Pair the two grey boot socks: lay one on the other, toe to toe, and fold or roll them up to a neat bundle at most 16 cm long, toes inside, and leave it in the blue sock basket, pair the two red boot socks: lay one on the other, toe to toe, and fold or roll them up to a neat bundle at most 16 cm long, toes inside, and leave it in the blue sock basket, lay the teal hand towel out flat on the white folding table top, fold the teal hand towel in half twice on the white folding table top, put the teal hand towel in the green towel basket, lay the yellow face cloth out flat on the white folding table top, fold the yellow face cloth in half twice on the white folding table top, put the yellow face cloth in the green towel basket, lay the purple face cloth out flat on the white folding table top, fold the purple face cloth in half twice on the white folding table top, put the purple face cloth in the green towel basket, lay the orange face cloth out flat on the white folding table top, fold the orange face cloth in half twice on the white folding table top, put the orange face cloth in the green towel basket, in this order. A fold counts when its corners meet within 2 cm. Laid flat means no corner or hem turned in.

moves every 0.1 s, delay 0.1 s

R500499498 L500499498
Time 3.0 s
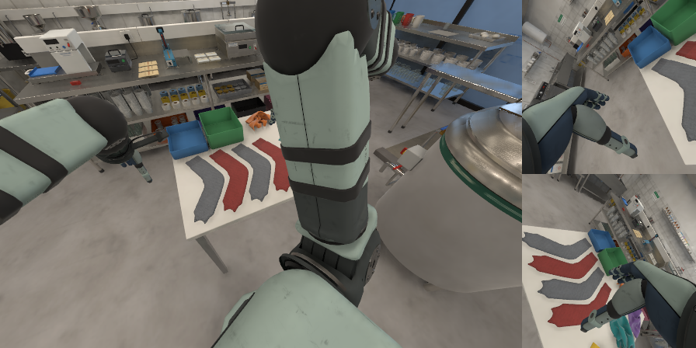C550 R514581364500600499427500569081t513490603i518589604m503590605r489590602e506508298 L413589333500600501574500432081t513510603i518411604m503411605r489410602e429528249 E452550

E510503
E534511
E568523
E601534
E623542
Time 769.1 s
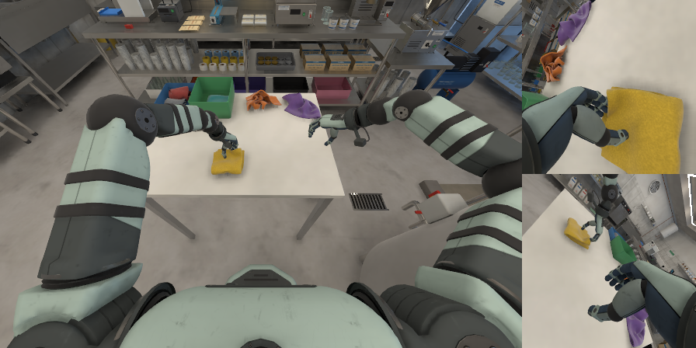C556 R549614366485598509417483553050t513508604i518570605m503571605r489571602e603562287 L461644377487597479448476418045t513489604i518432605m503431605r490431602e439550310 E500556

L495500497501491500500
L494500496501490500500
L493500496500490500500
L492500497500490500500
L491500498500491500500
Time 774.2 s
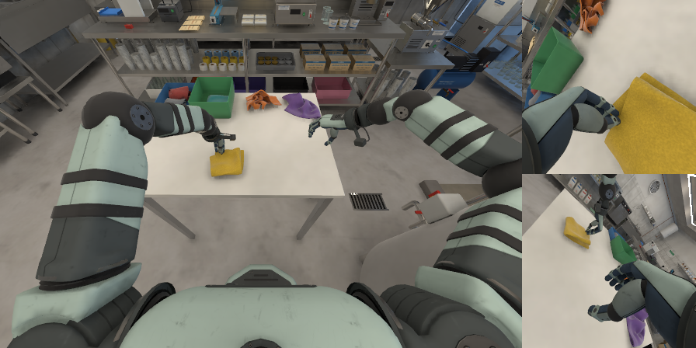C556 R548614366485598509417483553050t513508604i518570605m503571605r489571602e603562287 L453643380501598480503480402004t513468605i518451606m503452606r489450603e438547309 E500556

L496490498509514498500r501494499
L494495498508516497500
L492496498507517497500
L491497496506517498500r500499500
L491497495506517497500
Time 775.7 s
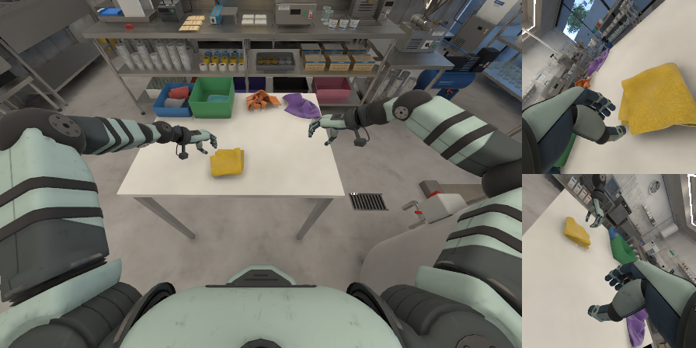C556 R549614366485599509417483553050t513508604i518570605m503571605r489571602e603562287 L442637377515598510425518437030t512482604i518440606m503440605r490439602e409552303 E500556

L493502496502518495500
L494502496502518495500
L494502497503519494500
L494503497503519494500
L493504496502516496500
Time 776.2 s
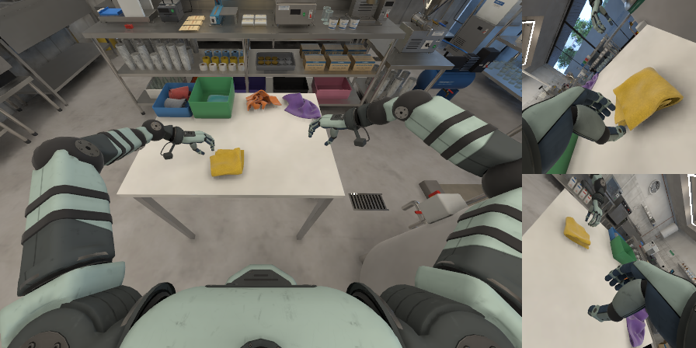C556 R549614366485599509417483553050t513508604i518570605m503571605r489571602e603562288 L439638376527596508410528466030t512482604i518440606m503440605r490439602e405569305 E500556

L494504496502513497500
L497502497501510497500
L498501496501506498500
hold
L500498498500501500500
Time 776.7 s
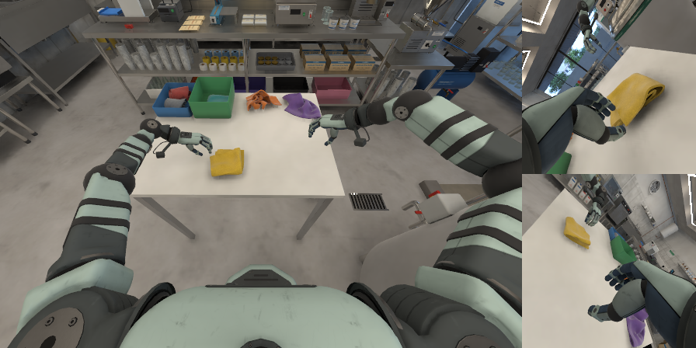C556 R549614366485599509417483553050t513508604i518570605m503571605r489571602e603562287 L436641375534594504407534487030t512482604i518440606m503440605r490439602e409588305 E500556

L501498498
hold
Lt500498500i500501500m500501500r500501500
L502500497500499500500t501495499i500504499
L504502496500498500500t500499500i500501500
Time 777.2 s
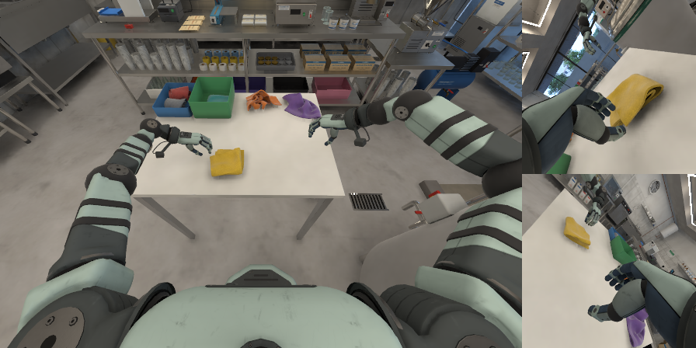C556 R549614366485599509417483553050t513508604i518570605m503571605r489571602e603562287 L436640375534594504407534488030t512482604i518440606m503440605r490439602e409588305 E500556

L507505496501496501500
L508508495501495502500
L507510494500495501500
L505511495500496501500
L504511496500497500500
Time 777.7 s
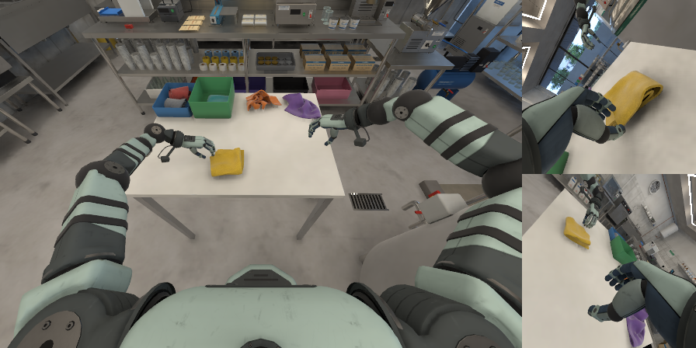C556 R549614366485599509417483553050t513508604i518570605m503571605r489571602e603562287 L439644374532594506407533482027t512481604i518441606m503441605r490440602e407585305 E500556

L503510496
L502509497500500500500
L501506498
hold
hold
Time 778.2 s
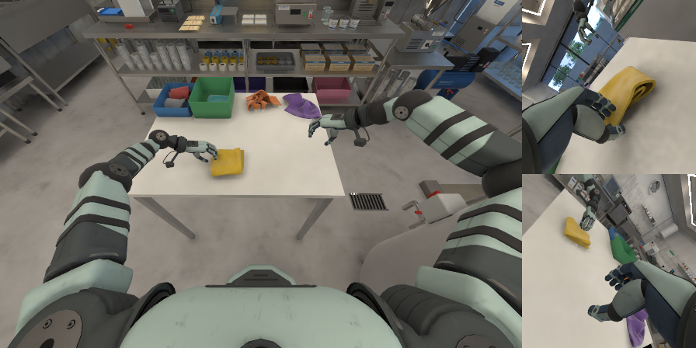C556 R549614366485599509417483553050t513508604i518570605m503571605r489571602e603562287 L440650373532595507408533480027t512481604i518441606m503441605r490440602e408587305 E500556

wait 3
L502499497
Li499500499
hold
L501499498
hold
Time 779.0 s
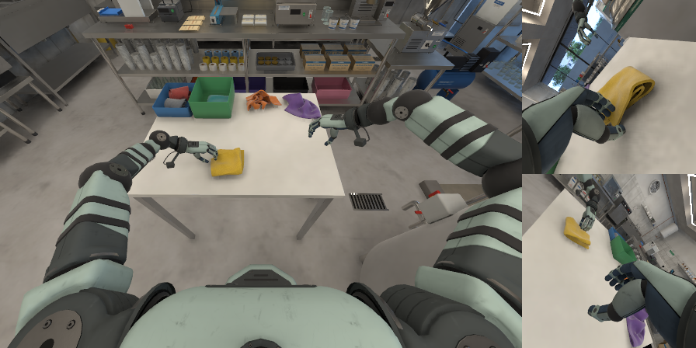C556 R549614366485599509417483553050t513508604i518570605m503571605r489571602e603562287 L440650373532595507408533480027t512481604i517441605m503441605r490440602e407586305 E500556

L501499498500500499500t500499500m500501500r500501500
L500500499501500495500t500495500i501503500m500504500r500504500
L499501500502500492500i501503501
L499501499502500492500m500504500r500504500
L501499499502500495500t500496500i500503500m500504500r500504500
L502499498501500497500t500496500i500505500m500504500r500504500
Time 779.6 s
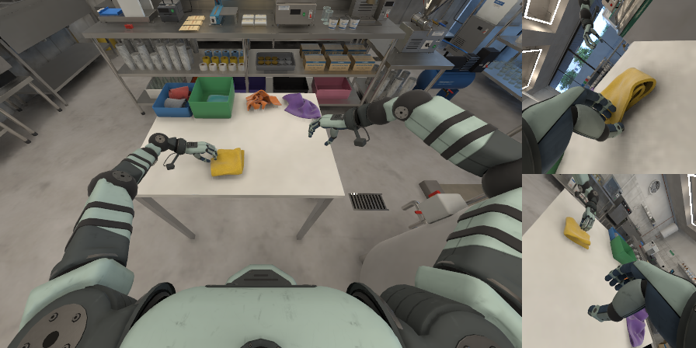C556 R549614366485599509417483553050t513508604i518570605m503571605r489571602e603562287 L440650373540591508411541481020t513476604i518443605m503445605r490444602e408593303 E500556

L503498498501500497500t500496500i500506500m500504500r500504500
L503498499500500499500t500496500m500505500r500504500
L503496499500500502500t500496500i500506500m500505500r500504500
L504495499500500503500t500495500i500507500m500505500r500504500
L503496498499500503500t500495500i500507500m500505500r500504500
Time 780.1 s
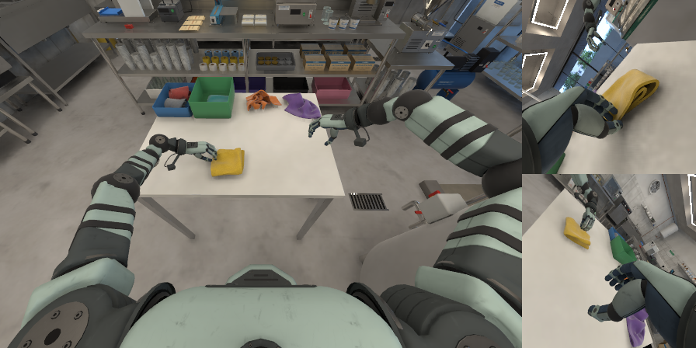C556 R549614366485599509417483553050t513508604i518570605m503571605r489571602e603562287 L442649374543590509412543481009t513472605i518449606m503451605r490450602e408594303 E500556

L502496498499500503500t500495500i500507499m500505500r500504500
L502496498500500503500t500495500i500508498m500505500r500504500
L502496498500500503500t500494500m500505500r500504500
L501496498t500493499i499506498m500505500r500504500
L501496498499500502500t500492499i499503499m500502500r500505500
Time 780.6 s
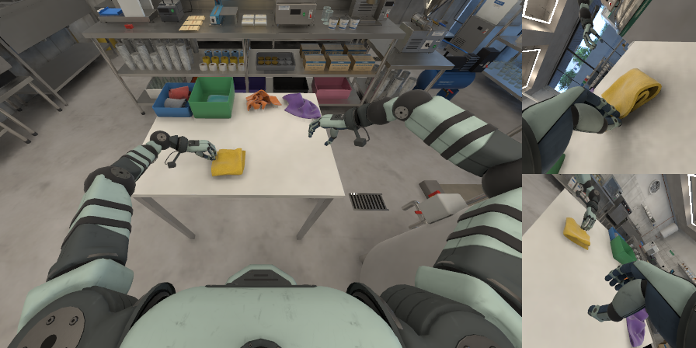C556 R549614366485599509417483553050t513508604i518570605m503571605r489571602e603562287 L442648374538592508410538481000t513467605i518458605m503458605r490456602e408589305 E500556

L501496498499500503500t501490497i499504499m501502499r500505500
L502495498500500503500t502484494i499508497m501504498
L501496498500500502500t503478492i498512495m501507497
Li498513495
Lt503480492
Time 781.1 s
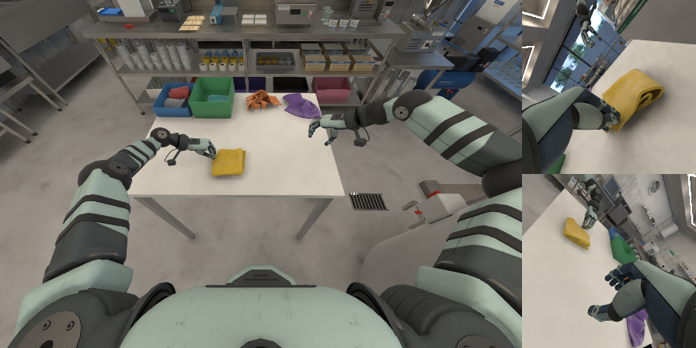C556 R549614366485599509417483553050t513508604i518570605m503571605r489571602e603562287 L443646374534594507408535480000t512462605i517457606m503460606r490462602e408585306 E500556

hold
Li501513495
Lt502500499i502500500m501497499r500496500
hold
hold
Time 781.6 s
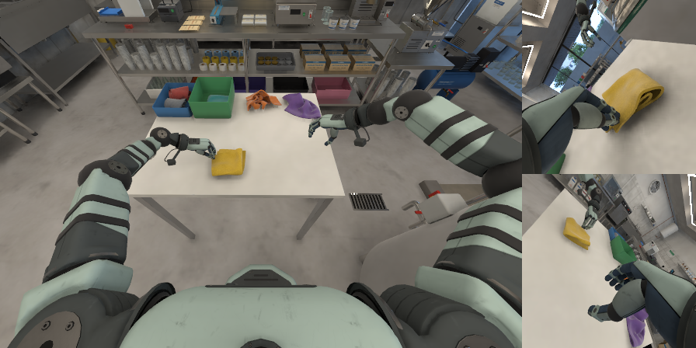C556 R549614366485599509417483553050t513508604i518570605m503571605r489571602e603562287 L442646374534594507408534480000t512463605i518457606m503459606r490460602e408585305 E500556

Lt501495498i500504498m500501499
Li500504499
hold
hold
Lt501497499i499503499m500501500
